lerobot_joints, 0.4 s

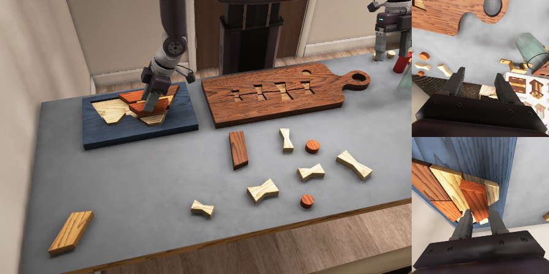R joints 42 28 72 77 53 -24 -6, 267 -470 86, 0 -44 -90, 100 1 0, 37. L joints 21 26 34 130 -15 -33 -6, 348 263 191, 40 0 -92, 0 100 0, 68. Torso joints 891. Base. Camera 1087 -473 828, -65 15 -75, 23 97 -1
{"right_j1.pos": 41.7, "right_j2.pos": 27.6, "right_j3.pos": 71.6, "right_j4.pos": 77.5, "right_j5.pos": 53.3, "right_j6.pos": -24.1, "right_j7.pos": -6.3, "right_grip.pos": 40, "left_j1.pos": 20.9, "left_j2.pos": 25.7, "left_j3.pos": 33.6, "left_j4.pos": 130.5, "left_j5.pos": -15.5, "left_j6.pos": -32.9, "left_j7.pos": -6.2, "left_grip.pos": 73, "t1.pos": 891.1, "forward.pos": 0.0, "left.pos": 0.0, "turn_left.pos": 0.0}

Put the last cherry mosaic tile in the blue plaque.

{"right_j1.pos": 41.4, "right_j2.pos": 29.1, "right_j3.pos": 72.3, "right_j4.pos": 75.9, "right_j5.pos": 52.7, "right_j6.pos": -24.9, "right_j7.pos": -5.4, "right_grip.pos": 29, "left_j1.pos": 20.9, "left_j2.pos": 25.7, "left_j3.pos": 33.6, "left_j4.pos": 130.5, "left_j5.pos": -15.5, "left_j6.pos": -32.9, "left_j7.pos": -6.2, "left_grip.pos": 73, "t1.pos": 891.1, "forward.pos": 0.0, "left.pos": 0.1, "turn_left.pos": 0.0}
